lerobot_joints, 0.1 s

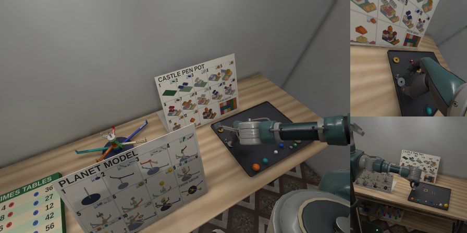R joints 70 87 -114 114 20 -53 107, 387 -437 61, -1 0 -100, 75 -66 -1, 35, tips 15 22 124, 24 72 125, 6 71 126, -10 40 66, -21 39 60. Torso joints 745. Base. Head -24 50. Camera 122 -37 702, 59 -26 -77, -41 -91 0
{"j1.pos": 69.7, "j2.pos": 86.9, "j3.pos": -113.9, "j4.pos": 114.5, "j5.pos": 20.1, "j6.pos": -53.4, "j7.pos": 107.0, "grip.pos": 36, "thumb_x.pos": 15.2, "thumb_y.pos": 21.6, "thumb_z.pos": 124.5, "index_x.pos": 23.9, "index_y.pos": 71.8, "index_z.pos": 125.4, "middle_x.pos": 6.3, "middle_y.pos": 71.4, "middle_z.pos": 125.7, "ring_x.pos": -9.9, "ring_y.pos": 40.1, "ring_z.pos": 65.7, "little_x.pos": -21.0, "little_y.pos": 38.7, "little_z.pos": 59.8, "t1.pos": 744.8, "forward.pos": 0.0, "left.pos": 0.0, "turn_left.pos": 0.0, "pan.pos": -24.0, "tilt.pos": 49.9}

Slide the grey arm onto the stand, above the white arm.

{"j1.pos": 67.8, "j2.pos": 85.0, "j3.pos": -114.7, "j4.pos": 112.4, "j5.pos": 17.9, "j6.pos": -52.3, "j7.pos": 110.1, "grip.pos": 36, "thumb_x.pos": 15.5, "thumb_y.pos": 21.9, "thumb_z.pos": 124.5, "index_x.pos": 23.8, "index_y.pos": 72.0, "index_z.pos": 125.2, "middle_x.pos": 6.3, "middle_y.pos": 71.4, "middle_z.pos": 125.8, "ring_x.pos": -9.9, "ring_y.pos": 40.2, "ring_z.pos": 65.8, "little_x.pos": -20.6, "little_y.pos": 38.6, "little_z.pos": 59.8, "t1.pos": 744.8, "forward.pos": 0.0, "left.pos": 0.0, "turn_left.pos": 0.0, "pan.pos": -24.0, "tilt.pos": 49.9}
